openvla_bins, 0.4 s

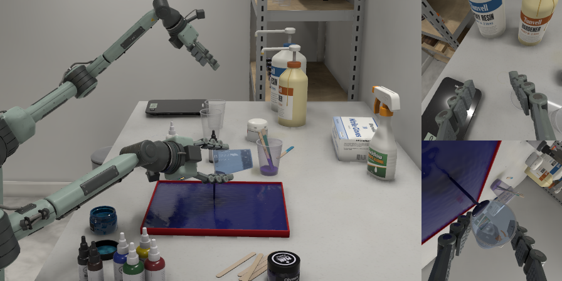R 26 49 1313, 68 9 73, -14 -96 24, 57. L -9 -251 1879, 55 58 60, 54 29 -79, 60. Camera 573, -1 -95 -32

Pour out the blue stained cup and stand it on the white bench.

122 124 127 106 128 87 121 128 128 128 128 128 128 131
